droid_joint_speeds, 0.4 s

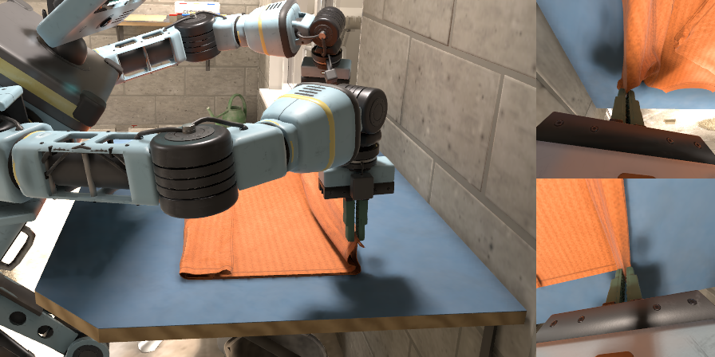R joints 133 36 -91 79 -86 92 -48, 629 -239 871, 7 1 -100, 100 0 7, 6. L joints 143 24 -101 53 -94 100 -82, 692 302 945, 10 31 -94, -95 31 0, 3. Torso joints 274. Base. Camera 359 -1126 1302, 13 93 -35, 99 -13 3

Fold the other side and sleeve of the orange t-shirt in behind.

[-0.03, -0.15, 0.00, -0.33, 0.06, 0.09, -0.17, 0.93, -0.18, -0.16, -0.11, -0.20, -0.25, -0.38, -0.42, 1.00, 0.000, 0.000, 0.000, 0.000]
